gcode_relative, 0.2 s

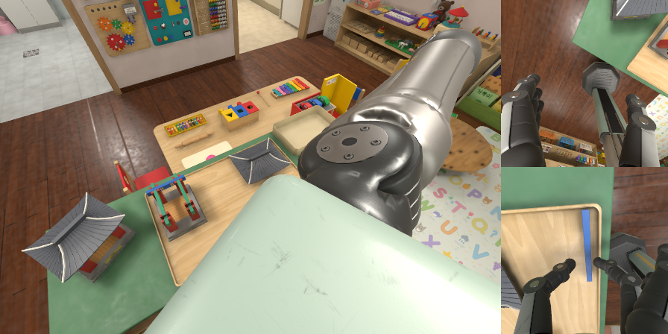R 152 -544 69, 0 1 -100, -92 40 0, 27, tips 0 -23 145, 23 102 129, 0 21 146, -23 100 132. L 404 268 443, 0 0 -100, 0 -100 0, 126, tips 0 76 145, 23 -74 147, 0 -74 147, -23 -74 147. Base. Head -55 53. Camera 95 -62 835, 34 -49 -80, -82 -57 0

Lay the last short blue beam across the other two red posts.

T1 G91 G1 X-4.3 Y0.7 Z-1.9 A0.0 B0.0 C-0.5 S16.4
T1 M100 (thumb) 0.0 5.9 -2.1
T1 M100 (index) 0.0 -0.6 1.0
T1 M100 (middle) 0.0 -8.7 -2.0
T1 M100 (ring) 0.0 -1.4 1.3
